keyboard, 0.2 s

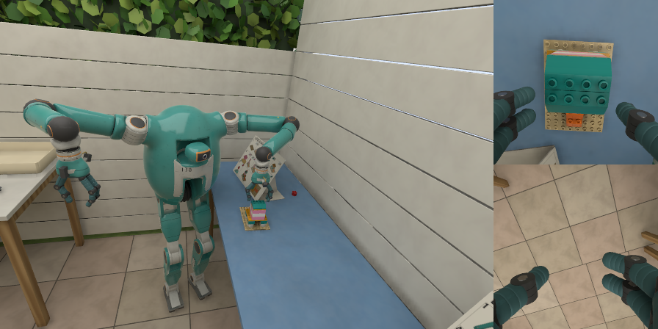R -489 494 687, 0 100 0, 100 0 -2, 50, tips 0 -34 145, 12 33 146, -12 33 146. L 121 677 1069, 1 100 -2, -99 1 -17, 76, tips 0 47 145, 12 -46 147, -12 -46 147. Base. Camera 827, 4 42 90, 100 -9 0

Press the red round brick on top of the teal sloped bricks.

L> d28 r22 w17 x2 thumb 0 -3 0 index 0 3 0 middle 0 3 0
